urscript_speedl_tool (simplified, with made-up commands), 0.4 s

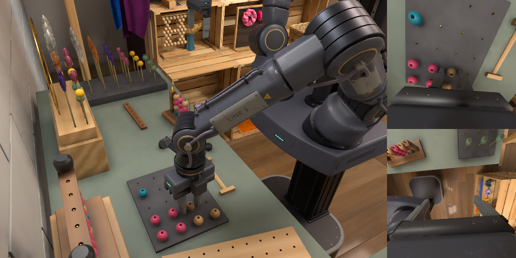R 20 360 1105, -1 100 0, -44 0 90, 110. L -5 585 471, 0 100 0, 81 0 59, 34. Base. Camera 612, 0 60 80, 100 -1 0

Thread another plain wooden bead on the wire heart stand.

right: speedl(in_tool([0.000, 0.000, 0.000, 0.00, 0.00, 0.00]), a=5)
right: rq_move(0)
left: speedl(in_tool([0.000, 0.000, 0.003, 0.00, 0.00, 0.00]), a=5)
left: rq_move(211)
set_base([0.000, 0.000, 0.000])
